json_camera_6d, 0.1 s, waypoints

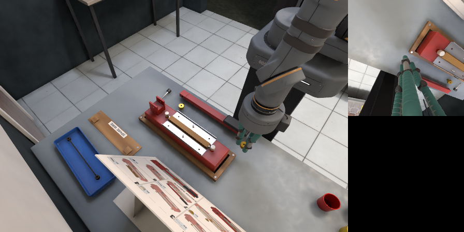R 229 91 660, 3 59 80, -86 42 -28, 21. Base. Camera 665, -3 -59 -80
{"arm": {"position": [0.229, 0.091, 0.660], "rotation": [0.502, 0.686, -0.527, -0.864, 0.421, -0.276], "gripper": 0.021}, "base": [0.000, 0.000, 0.000]}

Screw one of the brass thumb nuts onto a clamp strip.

{"arm": {"position": [0.131, 0.059, 0.648], "rotation": [0.696, 0.563, -0.445, -0.717, 0.576, -0.392], "gripper": 0.012}, "base": [0.000, 0.001, 0.000]}
